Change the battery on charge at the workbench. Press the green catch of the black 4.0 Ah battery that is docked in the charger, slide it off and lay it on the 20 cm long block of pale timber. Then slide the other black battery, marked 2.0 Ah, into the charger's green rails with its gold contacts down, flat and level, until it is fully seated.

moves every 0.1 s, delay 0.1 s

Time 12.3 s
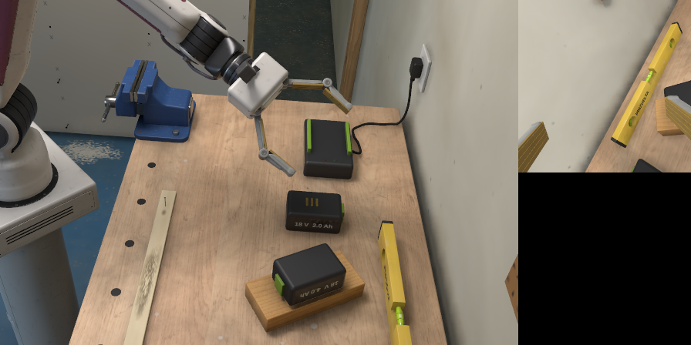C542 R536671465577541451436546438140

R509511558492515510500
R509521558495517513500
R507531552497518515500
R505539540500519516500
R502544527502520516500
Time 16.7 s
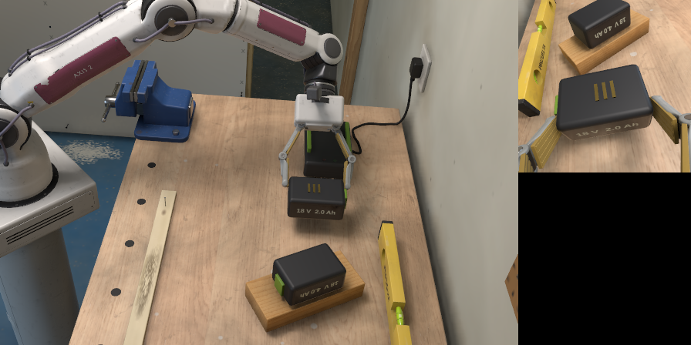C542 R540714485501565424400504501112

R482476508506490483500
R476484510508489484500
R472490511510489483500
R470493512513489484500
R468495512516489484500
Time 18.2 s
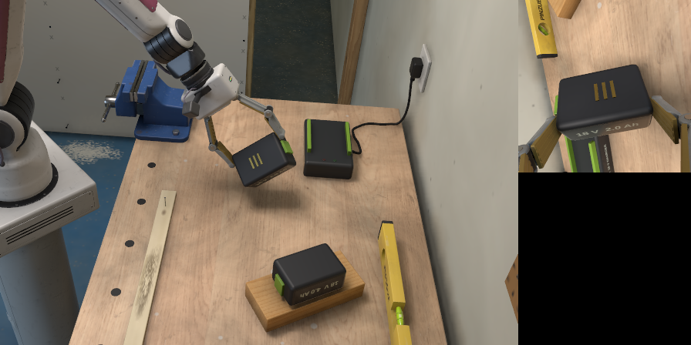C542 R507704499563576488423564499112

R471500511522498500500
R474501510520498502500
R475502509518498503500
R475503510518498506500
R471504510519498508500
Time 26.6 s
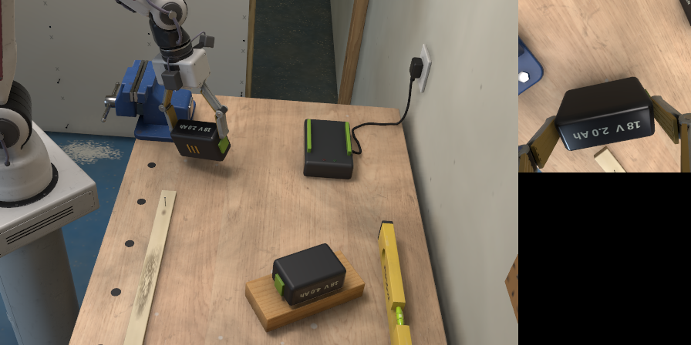C542 R478708517524597495588476459111

R524490491512515484500
R526492490512515484500
R527493489511515484500
R528494489512515484500
R529495488512515485500
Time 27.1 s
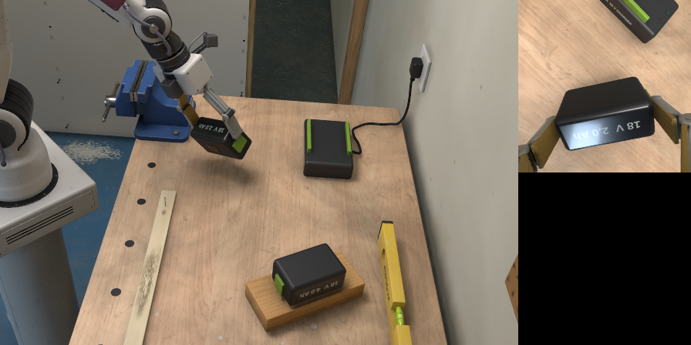C542 R488704513546589503570466437111

R530496487512516485500
R531497487512516485500
R531497487512515484500
R532498486513515484500
R533498485513515484500
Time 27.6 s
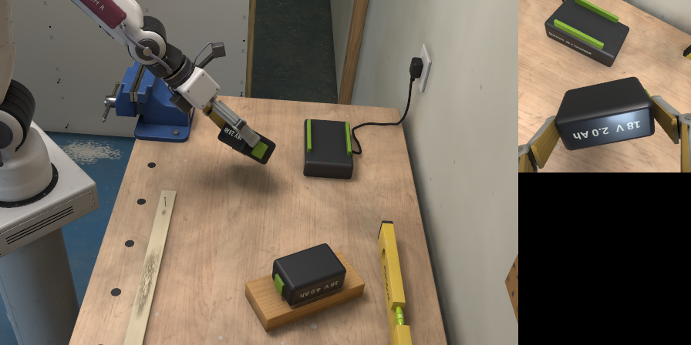C542 R499703509563577506549466420111

R534499486513514484500
R535499486513514484500
R536500487513513484500
R537501488513513483500
R538503489513512483500
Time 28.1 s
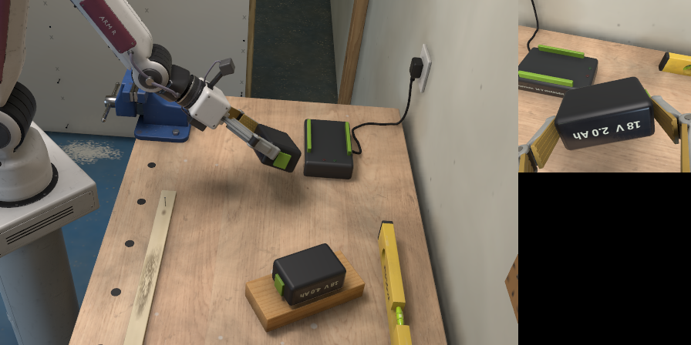C542 R513703503580560504524474407111

R540506492513511482500
R541509496514510481500
R541514501514509481500
R539519507513507481500
R536522511510505485500
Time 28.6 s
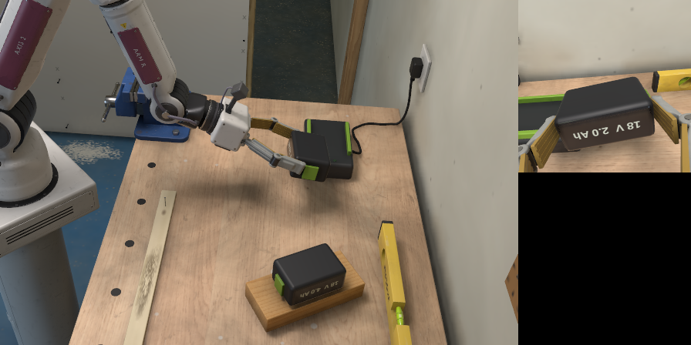C542 R531706500593536498502491400111

R532523513506502490500
R522516510
R512509506
hold
hold
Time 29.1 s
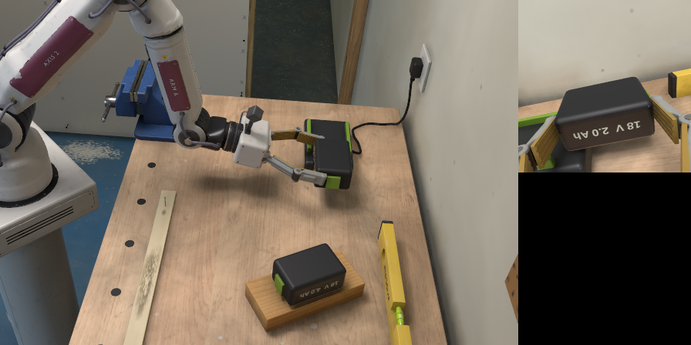C542 R543714503597523497497500400112

hold
R500499518
R500498535500500499500
R500499552
R500500557
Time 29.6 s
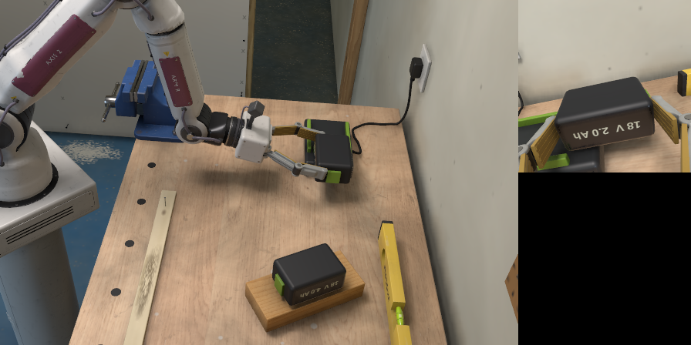C542 R543714510597523497497500400112

R500501555
R500502548
R500502537
R500503527
R500503519
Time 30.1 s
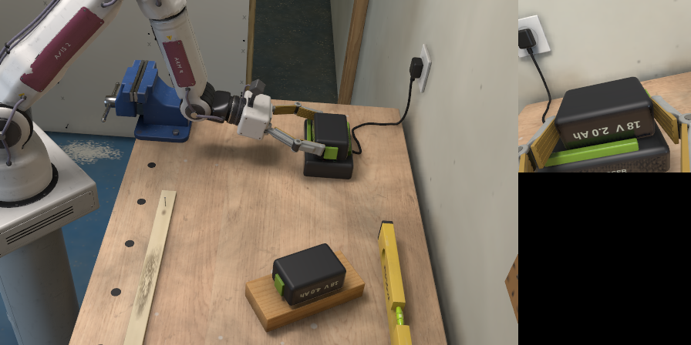C542 R543715529597523497497500400112

R500502514
R500502511
R500502509
R500502506
hold
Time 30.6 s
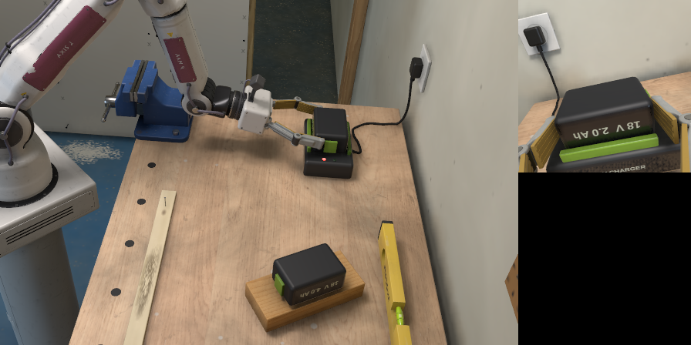C542 R544715535597522497497500400112

hold
hold
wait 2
R499502500500500500524
R499501500
hold
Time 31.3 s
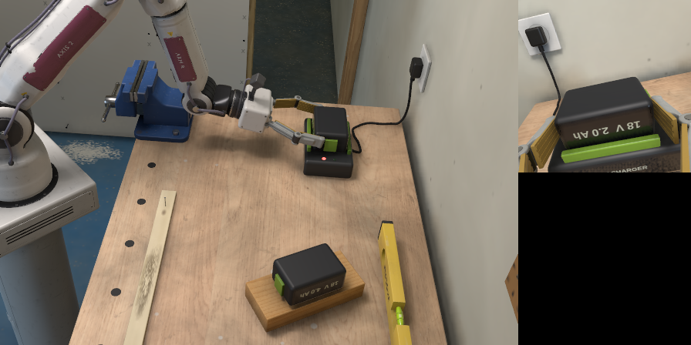C542 R544715535598522497497500400112

R497499500
R485491500
R471481501
R460467501
R457456501
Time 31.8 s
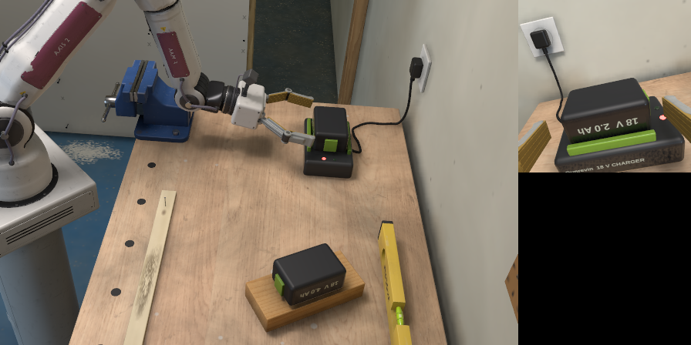C542 R538712536597522497497500400136

R461447500
R468446500
R479460500
hold
hold
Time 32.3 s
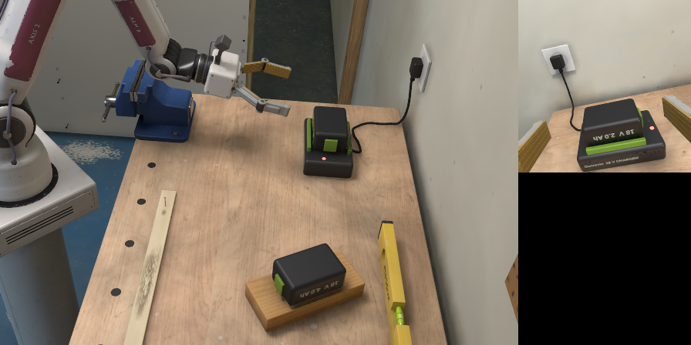C542 R524693536597522497497500400136

hold
hold
hold
hold
hold
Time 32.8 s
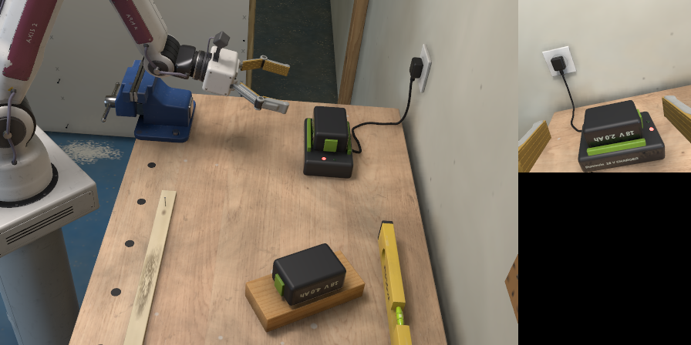C542 R524692536597522497497500400136

hold
hold
hold
hold
hold
